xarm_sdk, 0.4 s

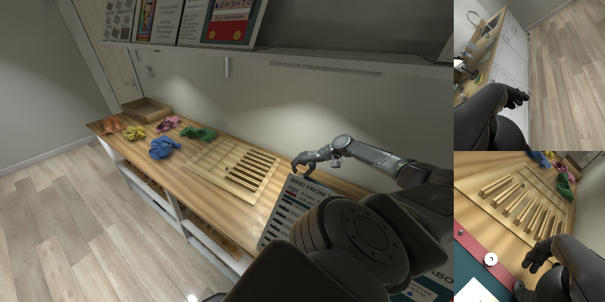R 178 -670 80, 1 0 -100, 97 25 1, 28, tips 15 25 124, 24 68 125, 6 68 125, -10 40 66, -22 39 60. L 275 380 344, 0 0 -100, -87 -50 0, 96, tips 15 12 123, 21 -106 124, 4 -106 125, -13 -107 122, -28 -104 102. Base. Head -43 39. Camera 51 -60 620, 57 -53 -62, -68 -73 0
right.set_servo_cartesian([178.5, -669.9, 79.9, 179.3, 0.2, 104.7])
right.set_gripper_position(246)
right.move_thumb(15.0, 25.4, 124.5)
right.move_index(23.8, 68.2, 125.2)
right.move_middle(6.2, 68.4, 125.2)
right.move_ring(-9.7, 39.8, 65.8)
right.move_little(-21.6, 38.7, 59.6)
left.set_servo_cartesian([275.3, 380.4, 343.5, -179.8, 0.0, -59.9])
left.set_gripper_position(850)
left.move_thumb(15.1, 12.0, 123.1)
left.move_index(21.1, -105.7, 124.2)
left.move_middle(4.0, -106.2, 125.3)
left.move_ring(-12.5, -106.9, 121.5)
left.move_little(-28.1, -104.4, 102.2)
base.move(0.0, 0.0, 0.0)
head.move(-43.2, 38.5)

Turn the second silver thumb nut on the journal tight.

right.set_servo_cartesian([176.6, -671.4, 79.9, 179.5, 0.2, 112.0])
right.set_gripper_position(247)
right.move_index(23.7, 68.8, 125.7)
right.move_middle(6.2, 68.8, 125.2)
right.move_ring(-9.7, 39.8, 65.9)
right.move_little(-21.5, 38.8, 59.7)
left.set_servo_cartesian([275.2, 380.5, 343.5, -179.8, 0.0, -59.9])
base.move(-0.1, 0.0, 0.0)
head.move(-43.0, 38.5)
